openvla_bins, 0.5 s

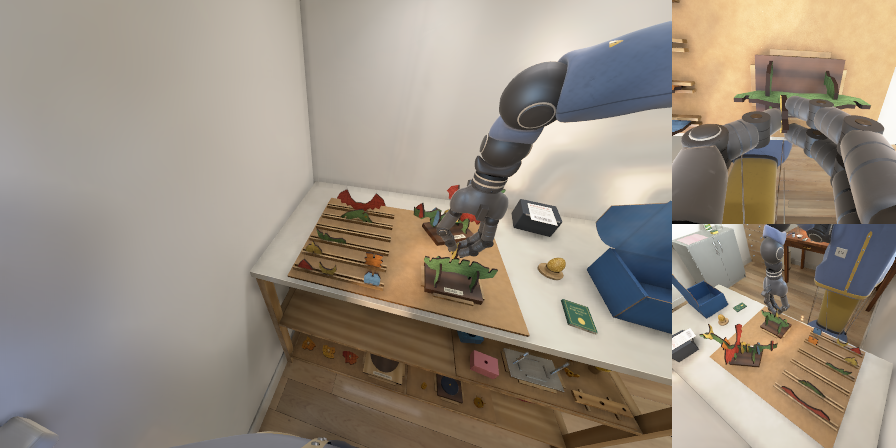R 319 58 587, 1 78 63, 96 18 -23, 0, tips 0 -11 175, 15 10 178, -15 11 177. Base. Camera 580, -1 -77 -64

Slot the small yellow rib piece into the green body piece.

128 134 133 125 138 123 0 128 128 128 128 128 128 128 128 128 128 128 128
